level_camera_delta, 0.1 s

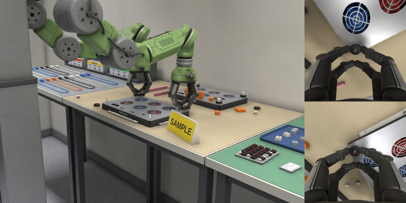R 118 339 1219, -1 100 2, -96 -1 -27, 19, tips 18 -18 146, 18 17 147, -18 7 143, -18 -5 142. L -56 339 1422, -1 100 3, -99 -1 -17, 19, tips 18 17 147, 18 -18 146, -18 -7 143, -18 5 143. Base. Camera 382, 0 26 97, 100 -1 0

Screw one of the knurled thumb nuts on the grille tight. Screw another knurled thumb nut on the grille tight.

R509500500500559499485t500515494i500479492m500492496r500507497 L509500500500559500485t500484494i500520492m500508497r500492497 B500500500
